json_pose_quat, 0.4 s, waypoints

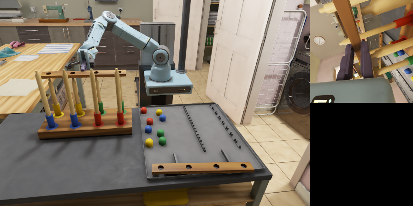R 503 -436 1117, 97 -1 -26, -26 0 -97, 13. Base. Camera 1456 -220 1478, -86 11 -49, 12 99 1
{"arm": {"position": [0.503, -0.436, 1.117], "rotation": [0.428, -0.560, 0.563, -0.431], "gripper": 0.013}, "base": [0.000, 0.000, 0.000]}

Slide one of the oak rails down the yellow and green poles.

{"arm": {"position": [0.503, -0.438, 1.033], "rotation": [0.430, -0.559, 0.565, -0.429], "gripper": 0.000}}
